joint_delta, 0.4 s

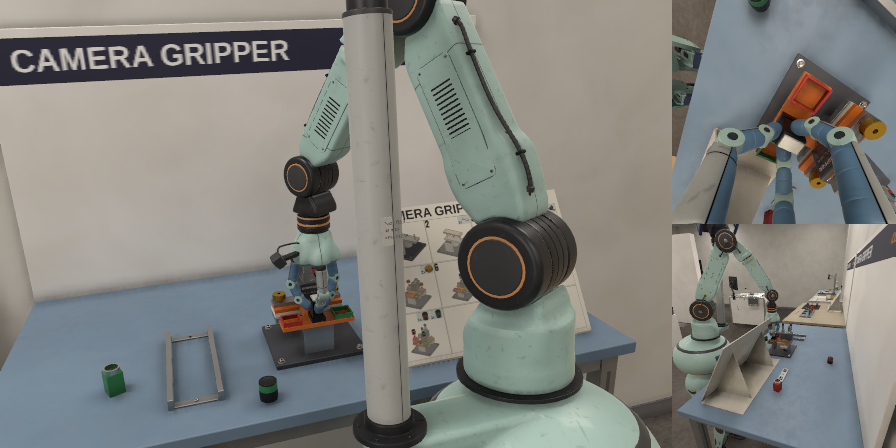R joints -30 16 126 -5 32 34, 326 193 112, 0 1 -100, 100 1 0, 14, tips 0 -11 145, 15 9 145, -14 8 145. Torso joints 301. Base. Camera -625 420 574, 92 -26 -30, -29 -96 -4

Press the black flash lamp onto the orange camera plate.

R501515500498487501511t500527481i466480472m534481471
